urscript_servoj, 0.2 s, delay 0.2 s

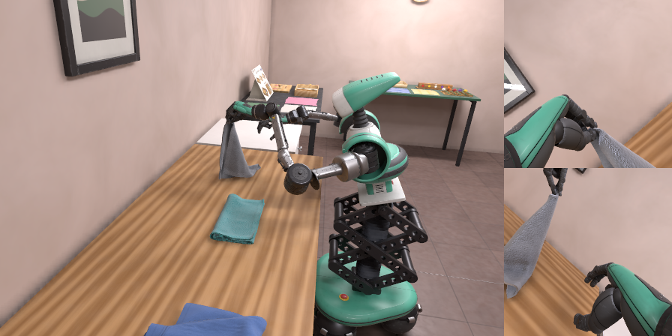R joints 62 79 -34 134 45 -51 49, 565 -209 944, 49 13 -86, 83 22 51, 60, tips 15 9 124, 24 84 125, 6 84 125, -10 40 66, -21 39 60. L joints 91 35 -46 107 28 -66 43, 684 78 1092, 68 -16 -72, -70 18 -69, 0, tips 15 -36 125, 25 -50 125, 2 -47 125, -10 -43 56, -22 -42 51. Torso joints 120. Base. Camera 270 1648 1540, 18 -90 -39, -98 -21 3
servoj([1.0741, 1.3705, -0.5951, 2.3474, 0.7931, -0.8934, 0.8588]) # right
rq_move(96) # right
set_thumb([0.015, 0.009, 0.124]) # right
set_index([0.024, 0.084, 0.125]) # right
set_middle([0.006, 0.084, 0.125]) # right
set_ring([-0.010, 0.040, 0.066]) # right
set_little([-0.021, 0.039, 0.060]) # right
servoj([1.5901, 0.6129, -0.8085, 1.8639, 0.4869, -1.1524, 0.7559]) # left
rq_move(255) # left
set_thumb([0.015, -0.036, 0.125]) # left
set_index([0.025, -0.050, 0.125]) # left
set_middle([0.002, -0.047, 0.125]) # left
set_ring([-0.010, -0.043, 0.056]) # left
set_little([-0.022, -0.042, 0.051]) # left
set_torso([0.120])
set_base([0.000, 0.000, 0.0000])

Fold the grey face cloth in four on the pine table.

servoj([1.0740, 1.3681, -0.5962, 2.3461, 0.7915, -0.8941, 0.8579]) # right
set_middle([0.006, 0.085, 0.125]) # right
set_ring([-0.010, 0.040, 0.065]) # right
servoj([1.5893, 0.6130, -0.8087, 1.8628, 0.4868, -1.1508, 0.7556]) # left
set_thumb([0.018, -0.060, 0.115]) # left
set_index([0.021, -0.040, 0.121]) # left
set_middle([0.005, -0.039, 0.120]) # left
set_ring([-0.010, -0.044, 0.055]) # left
set_base([0.009, 0.001, 0.0000])
